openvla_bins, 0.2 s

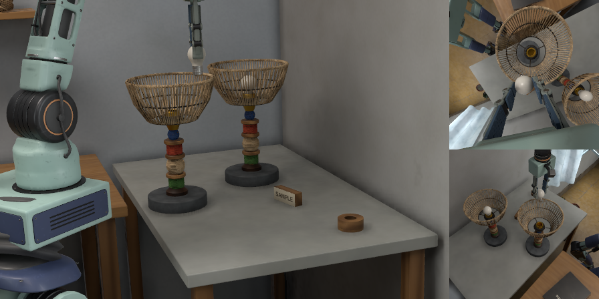R -69 -248 1844, 5 97 23, -14 -22 97, 43. Base. Camera 1350, -4 -97 -24

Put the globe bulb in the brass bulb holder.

103 146 147 126 66 113 71 128 128 128
